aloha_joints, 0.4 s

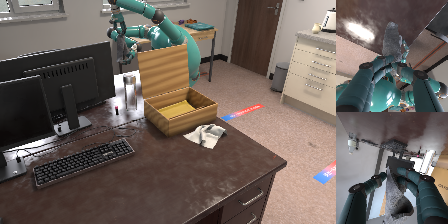R joints 120 43 -89 131 4 -82 -6, 523 92 168, 85 49 -19, -52 80 -30, 21, tips 0 -19 145, 12 19 146, -12 19 146. L joints 165 49 -115 49 -35 115 -28, 530 145 378, -21 -11 -97, 46 -89 1, 0, tips 0 8 145, 12 -3 146, -12 -3 147. Torso joints 323. Base. Camera 1264 1796 810, -48 -71 -51, -83 56 1
[2.877, 0.851, -1.999, 0.856, -0.608, 2.008, -0.496, 0.00, 0.000, 0.008, 0.145, 0.012, -0.003, 0.146, -0.012, -0.003, 0.147, 2.095, 0.753, -1.550, 2.283, 0.071, -1.438, -0.108, 0.17, 0.000, -0.019, 0.145, 0.012, 0.019, 0.146, -0.012, 0.019, 0.146, 0.323, 0.000, 0.000, 0.000]

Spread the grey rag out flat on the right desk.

[2.877, 0.851, -1.999, 0.856, -0.608, 2.008, -0.496, 0.00, 0.000, -0.007, 0.138, 0.012, 0.008, 0.140, -0.012, 0.009, 0.141, 2.095, 0.753, -1.551, 2.283, 0.071, -1.438, -0.108, 0.12, 0.000, -0.017, 0.145, 0.012, 0.016, 0.146, -0.012, 0.015, 0.146, 0.323, 0.000, 0.000, 0.000]
